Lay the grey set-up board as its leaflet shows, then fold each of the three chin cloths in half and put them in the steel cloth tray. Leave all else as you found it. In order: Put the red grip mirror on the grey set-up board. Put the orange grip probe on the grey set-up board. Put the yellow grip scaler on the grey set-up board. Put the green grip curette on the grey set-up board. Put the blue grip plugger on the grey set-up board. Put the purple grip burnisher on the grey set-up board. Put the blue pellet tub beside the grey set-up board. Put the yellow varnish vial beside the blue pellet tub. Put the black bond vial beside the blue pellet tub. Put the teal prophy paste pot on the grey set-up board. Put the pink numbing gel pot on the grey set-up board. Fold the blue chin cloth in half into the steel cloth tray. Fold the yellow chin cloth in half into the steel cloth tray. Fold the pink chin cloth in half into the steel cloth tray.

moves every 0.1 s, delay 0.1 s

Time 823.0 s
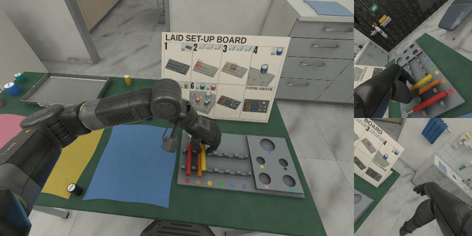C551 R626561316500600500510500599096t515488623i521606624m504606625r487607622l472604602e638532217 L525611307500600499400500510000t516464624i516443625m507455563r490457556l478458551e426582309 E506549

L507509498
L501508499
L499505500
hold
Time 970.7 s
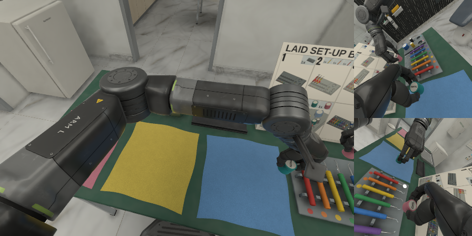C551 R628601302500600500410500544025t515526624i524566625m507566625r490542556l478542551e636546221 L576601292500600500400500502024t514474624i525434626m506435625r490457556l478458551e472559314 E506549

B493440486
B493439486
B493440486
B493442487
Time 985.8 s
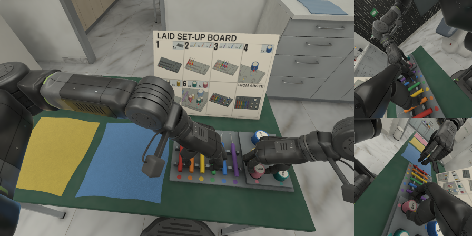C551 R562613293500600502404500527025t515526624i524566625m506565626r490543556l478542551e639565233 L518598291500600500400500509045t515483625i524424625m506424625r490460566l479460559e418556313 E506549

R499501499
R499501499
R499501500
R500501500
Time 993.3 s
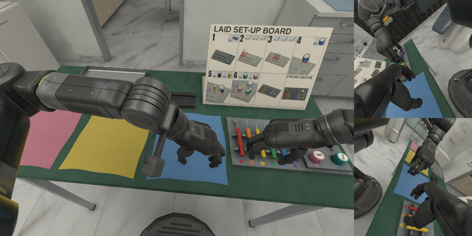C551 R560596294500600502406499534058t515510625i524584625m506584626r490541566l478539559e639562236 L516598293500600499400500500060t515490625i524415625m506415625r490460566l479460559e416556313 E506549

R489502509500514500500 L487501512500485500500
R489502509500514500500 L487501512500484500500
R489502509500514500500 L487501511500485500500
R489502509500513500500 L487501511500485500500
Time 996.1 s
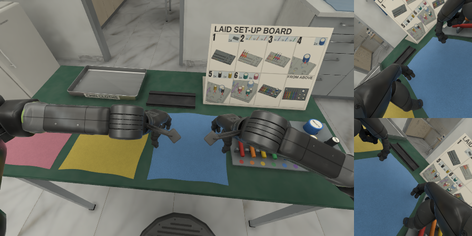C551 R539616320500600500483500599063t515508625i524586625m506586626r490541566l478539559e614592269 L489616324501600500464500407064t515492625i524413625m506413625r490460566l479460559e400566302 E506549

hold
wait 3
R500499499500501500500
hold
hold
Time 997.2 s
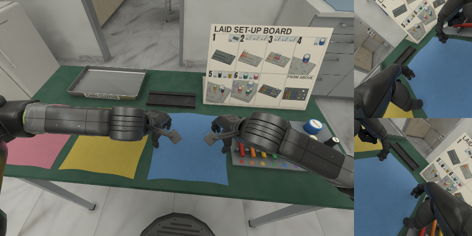C551 R539617320500600500484500599063t515508625i524586625m506586626r490541566l478539559e614592269 L489617324500600500465500406064t515492625i524413625m506413625r490460566l479460559e401567302 E506549

R500510500501500500500 L500509499501500500500
R500510500 L500509500
R500508499501500500500 L500508500501500500500
R500506499e502499497 L500507499
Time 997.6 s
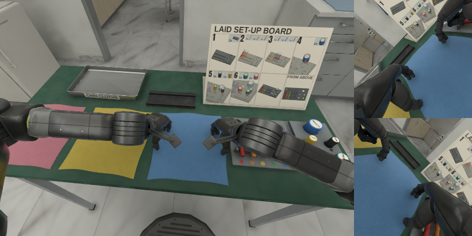C551 R539621320500600501484499599063t515508625i524586625m506586626r490541566l478539559e614593267 L489621324500600501465501406064t515492625i524413625m506413625r490460566l479460559e401569301 E506549

R500504500e502499499 L500505499
R500502500 L500502499501500500500
L500501499
R500500499
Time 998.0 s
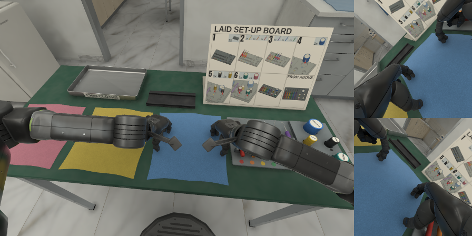C551 R539623320500600502484499599063t515508624i524586625m506586626r490541566l478539559e615594266 L489623324500600502465502406064t515492625i524413625m506413625r490460566l479460559e401570301 E506549

Lt500501500
hold
Rt501499500
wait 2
R500501499501500500500 L500501500
R500502499 L500502500
Lt501501500
hold
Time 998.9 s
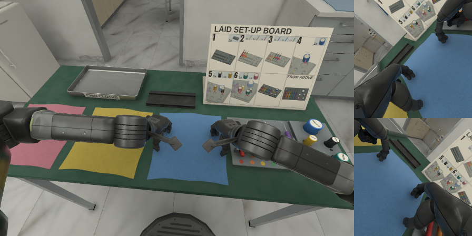C551 R539623320500600502484498599063t515508624i524586625m506586626r490541566l478539559e615594266 L490623324500600502465502406064t515493624i524413625m506413625r490460566l479460559e401570301 E506549

hold
Rt501502500i500497500m500497499 Lt501498500i500504500m500503500
Rt500508500i500491500m500491499 Lt500492500i500509500m500508500
Rt500512500i500488500m500488500 L500501499t500488500i500513500m500512500
R500501500t500512500i500488500m500488500 Lt500488500i500512500m500512500
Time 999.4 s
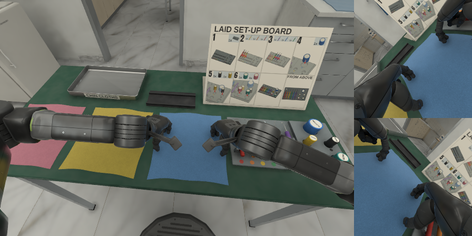C551 R539623320500600502484498599059t515509624i524582625m506582625r490541566l478539559e615594266 L490623324500600502465502406060t515492624i524418625m506417625r490460566l479460559e401570301 E506549

Rt501507500i499498500m500499500 Lt501496500i500501500m500501500
Rt502522497i499493499m500493498r500500498l501500498 Lt502484498i500504499m500505498r500500498l500500499
Rt501501500i500499500m500499500r500499500l501500500 Lt501501500i500503500m500504500r499500500l500501500
Rt502514498i500492499m500492499r500500499l500500499 Lt501487499i499506500m500507499r500500499l500500499
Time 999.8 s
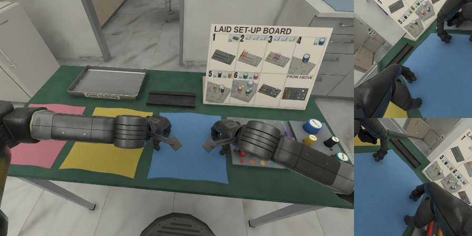C551 R539623320500600502484499599042t514515624i523572625m506573625r490541565l479539559e615594267 L490623324500600502465502406046t514487624i524427625m506426625r490460566l479460559e401571301 E506549

Rt500503500i500499500m500500501r500500501l500500501 Lt501500500i500499501m500500501r500500501l500500501
Rt501517497i499494499m500494499r500500499l500500499 Lt501493500i500501500m500501500
Rt503529492i499489497m500489496r500500497l500500497 Lt502480496i500507498m500507498r500500498l500500499
Rt503528492i499488497m500488496l501500497 Lt500494500i500501500m500500501r500500501l500501500
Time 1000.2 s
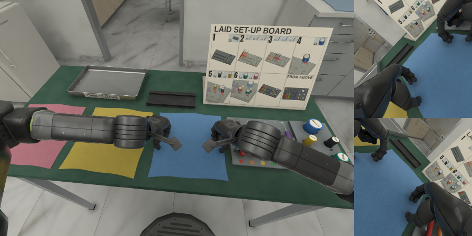C551 R539623320500600502484498599028t515524624i523566625m506567625r490540565l479539559e615594266 L490623324500600502465502406040t515485624i523430625m506430625r490460566l479461560e401571301 E506549

Rt499488503i501507502m500507502r500500502l500500502 Lt501490499i500503500m500503500r500500499l500500499
Rr500500502 Lt501491499i500505500m500505499r500500497l501500497
Rr500500502l500500502 Lt500503501i500498500m501500500r500500501l500500501
Rt499491502i501507501m500503501r500500501l500500501 Lt500503501i500495501m500495501r500500502l500500502
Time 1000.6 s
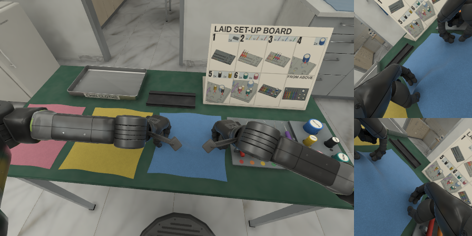C551 R539623320500600502484498599018t516532623i523564625m506566624r490540565l479539558e615594266 L490623324500600502465502406022t515473623i523436625m506436624r490460564l479461558e401571301 E506549

Rt499493501 Lt499506502l500500502
Rt499493501r500500501
Rt499493501i500499500 Lt499506501
R500499499t499493502 L500499499t499506501
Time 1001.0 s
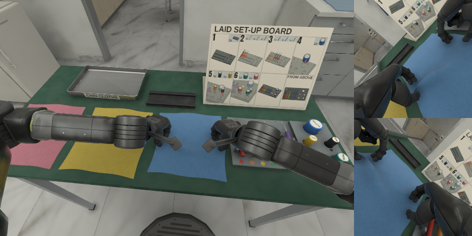C551 R539623320500600502484498599028t515527624i524571626m506570625r490540566l478539559e615594266 L490623324501600502465502406027t516473624i523431626m506431625r490460566l479461560e401571301 E506549

Rt499493502 Lt499507501
Rt500494501 Lt499506501
hold
Lt499504500
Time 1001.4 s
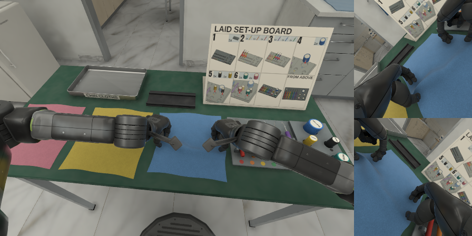C551 R539623320500600502484498599032t515523625i524569626m506570625r490540566l478539559e615594266 L490623324500600502465502406030t515476625i523431626m506431625r490460566l479461560e401570301 E506549

hold
Rt500497500
Lt500502500
Rt500496500i500502500m500502500 Lt500503500i500498500m500498500
Rt500489500i500507500m500507500 Lt500509500i500492500m500492500
R500499499t500482500i500512500m500512500 Lt500516499i500487500m500487500
R500498499t500476499i500515500m500515500 L500500499t500522499i500485500m500485500
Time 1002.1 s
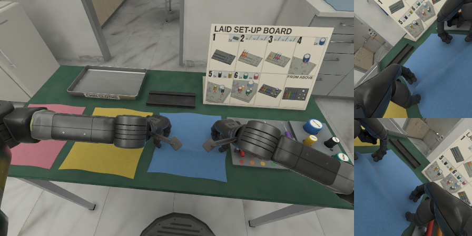C551 R539623320500600502484498599037t515521624i524572626m506572625r490540566l478539559e615594266 L490623324500600502465502406037t515480624i523428626m506428625r490460566l479461560e401570301 E506549

R500497499499500500500t500479498 Lt500519499
R500496499t500490499 L499500499t500507500
R501497499499500500500t500504501 Lt501502500m501500500
R500498499t500509501 Lt501491501i500503500m500504500r500500499
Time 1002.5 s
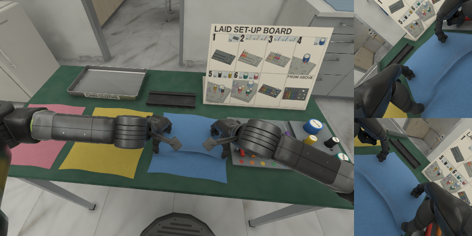C551 R539622320500600501484499599075t515496623i524587626m506587625r490540566l478539559e615593266 L490623324500600502465502406073t515502624i523413626m506414625r490460566l479461560e401571301 E506549

R500498499t500508501 L500500499t500482501i500507500m500508499r500500497l500500498
Lt501474499i500511499m500511498l501500497
Rt500502500 Lt501479499i500508499m500508499r500500497
Lt500503500i500492500m500491501r500500502l500500502
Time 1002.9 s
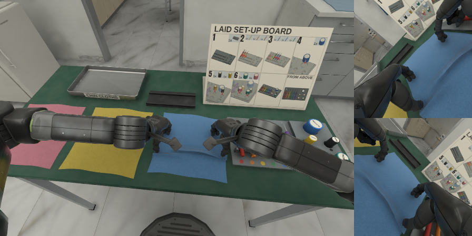C551 R539622320500600500484500599067t515505625i524587626m506587625r490540566l478539559e615593267 L490623324500600502465502406054t515490625i523421625m506422624r490460564l479461558e401571301 E506549

Lt500514500r500500502l500500502
Lt500516500r500500502
R500499500 Lt500514499r500500501l500500501
Lt500511499
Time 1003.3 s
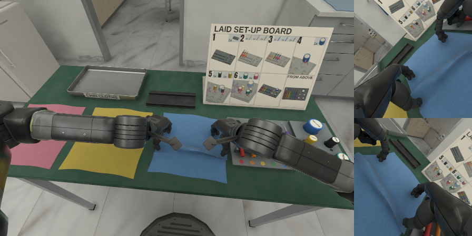C551 R539622320500600500484500599066t515506624i524587626m506587625r490540566l478539559e615593266 L490623324500600502465502406062t515490624i523413625m506413625r490460565l479461559e401571301 E506549

hold
Lt500505500
Lt500503500
Lt500501500
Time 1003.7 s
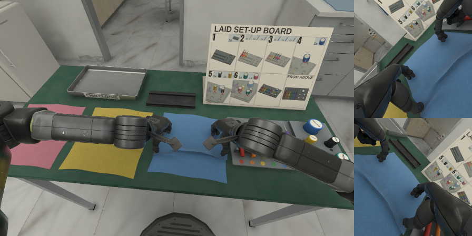C551 R539622320500600500484500599066t515506624i524587626m506587625r490540566l478539559e615593267 L490623324500600502465502406071t515499624i523413625m506413625r490460566l478461560e401571301 E506549

hold
Rt500501500i500499500m500498500 Lt500499500
R500498499t500505500i500496500m500495500
R500497499m500495500 L500498499t500498500
R500495499t500504500i500495500m500495500 L500496500t500497501
R500493500t500504500i500495500 L500494500
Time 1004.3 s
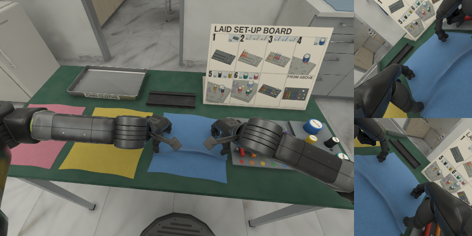C551 R539621320500600500484500599058t515510624i524584626m506583625r490540566l478539559e615593267 L490623324500600502465502406070t515497624i523413625m506412625r490460566l478461560e401571301 E506549

R499493499t500506500i499497500m500497500 L501494500501500500500t500498500
R499494496501500500500t499500500i500499500m500499500 L502495499
R499496494502500500500t500504500i500497500m500497500 L504497499502500500500t500499500
R499498492503500500500t500499500i500499500m500500499 L506498498502501500500
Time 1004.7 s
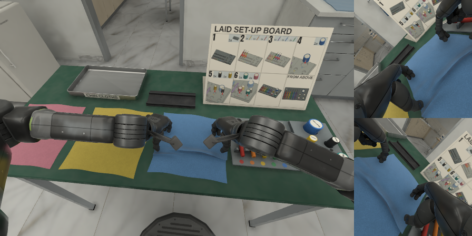C551 R539619319500600501484499599050t515515625i524580626m506579625r490540566l478539559e615592267 L490621324500600503465503406067t515494624i523413625m506412625r490460566l478461560e402570301 E506549

R499499492503500500500m500501500 L506499498502501500500
R499499493502500500500t500499500i500501500m500501500 L505499499502500500500
R499499495502500500500 L503499499
R499500496 L502499499501500500500
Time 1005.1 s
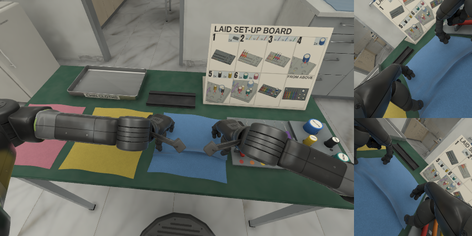C551 R539618317500600505484495599050t515514625i524579626m506579625r490540566l478539559e615593266 L492621324500600505464505407066t515494625i523413625m506412625r490460566l478461560e404571303 E506549

hold
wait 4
L500500500
R500501499
R500503499 L500501499
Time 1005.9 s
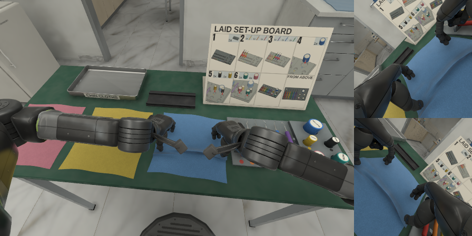C551 R539619316500600506484494599050t515514625i524579626m506579625r490540566l478539559e615593265 L493621324500600506464506407066t515494625i523413625m506412625r490460566l478461560e404571303 E506549

R500505499 L500502499
R500506500 L500503499
R500506500 L500503499
R500505499 L500502499
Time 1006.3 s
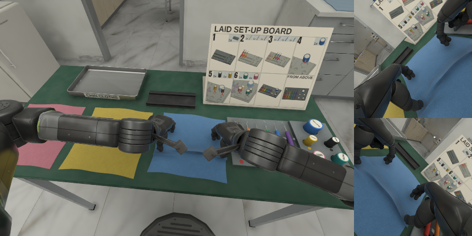C551 R539621316500600506484494599050t515514625i524579626m506579625r490540566l478539559e615594264 L493622324500600506464506407066t515494625i523413625m506412625r490460566l478461560e404572303 E506549

R500504499 L500502500
R500503500
R500502500 L499502499
hold
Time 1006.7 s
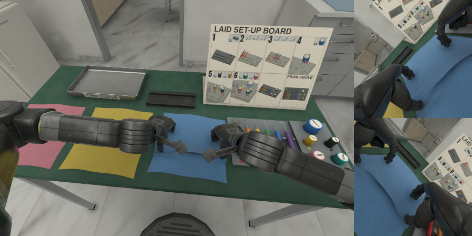C551 R539622316500600506484494599050t515514624i524579626m506579625r490540566l478539559e615595264 L493623324500600506464506407067t515494625i523413625m506412625r490460566l478461560e404572303 E506549

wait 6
Lt501500499
hold
hold
hold
Lt500500501
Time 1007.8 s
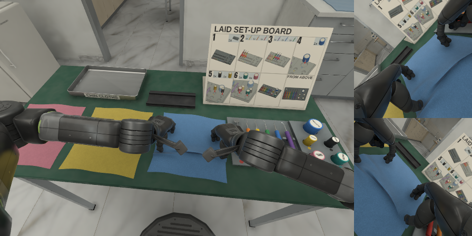C551 R539622316500600506484495599050t515514624i524579626m506579625r490540566l478539559e615595264 L493623324500600506464506407066t515494624i523413625m506412625r490460566l478461560e404572303 E506549

L500501500
hold
hold
hold
Lt501500500
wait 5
Rt500501500i500499500 Lt501499500i500501500
Rt500505500i500495500m500495500 L499501501t500494500i500505500m500505500
R501501500 L499501502499500500500
R501501501t500505500i500494500m500495500 L499501503i500505500m500505500
R501501503501500500500t500505500i500494500m500495500 L499501504t500494500i500505500m500505500
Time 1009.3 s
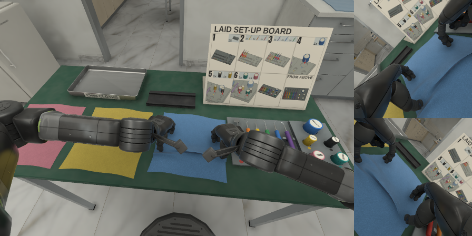C551 R539622316500600505484495599044t515516625i524574626m506575625r490540566l478539559e616595264 L493623324500600505464504407060t515493624i523417625m506417625r490460566l478461560e404572303 E506549

R502501504t500505500i500494500m500495500 L499500505i500505500m500505500
R502501504502500499500t500501500i500494500m500495500 L499500505i500505500m500505500
R502501504i500494500m500495500 L499500505502500499500t500494500i500505500m500505500
R502501504502500500500i500494500m500495500 L499501504i500505500m500505500
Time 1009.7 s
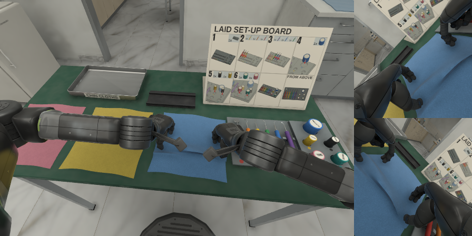C551 R539622317501600507484494598039t516514625i524567626m506569625r490540566l478539559e616595264 L493623326500600505464505407052t516490624i523424625m506423625r490460566l478461560e404572303 E506549

R502501504502500500500i500494500m500495500 L499501504t499494500i500505500m500505500
R502502504502500500500i500494500m500495500 L500501504501500500500t499499500i500505500m500505500
R502502504503500500500i500494500m500495500 L500501505i500505500m500505500
R502501504t499503500i500493500m500495500 L499501505502500500500i500505500m500505500
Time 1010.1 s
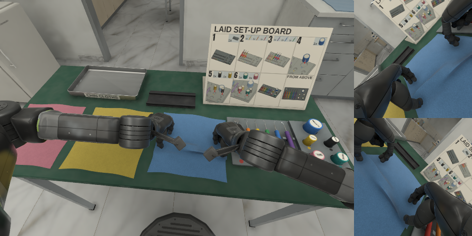C551 R540622318500600508484492598033t516513625i524559626m506562625r490540566l478539559e616594264 L492623327501600506464506407045t516490624i523430625m506430625r490460566l478461560e403572303 E506549

R502502504503500499500i500493500m500495500 L499501504i500505500m500505500
R502502504i500493499m500495500 L499502504502500500500i500505500m500505500
R502503504i500493498m500495500 L499502505i500505500m500505500
R502503505m500495500 L499502505502500500500i500505500m500505500
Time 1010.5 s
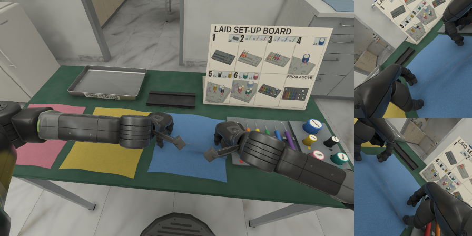C551 R540622319501599511484489598027t518511625i524550626m506556625r490540566l478539559e616595263 L492622328501600508464508407042t517493624i523437625m506436625r490460566l478461560e403572303 E506549

R503503505m500495500 L499502505503500500500i500505500m500505500
R503503506m500495500 L499502505503500500500i500505500m500505500
Rm500495500 L498503506t497495500i500506500m500505500
Rt497518498i498498500m500497498r500500499l501500499 L498503506502500500500i500506500m500505500
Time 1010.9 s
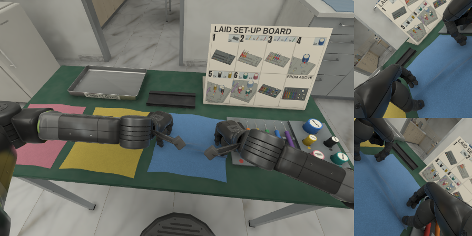C551 R540622320501599511484490598024t519509625i524547624m506549626r490540566l478539559e616594264 L492622329501599510464510407037t518495624i523443626m506442625r490460566l478461560e403572303 E506549

Rt496509500i500501501m500498500r500500501l501500500 L498503506t497494500i500506500m500505500
Rt498518498i499498499m499496498r500500499 L498503507i500506499m500505500e499498500
Rt500528494i497491496m499490495r500500498l500500498 L498504507i500506498m500505500
Rt502540487i495486493m498485491r500500497 L498504507m500505500
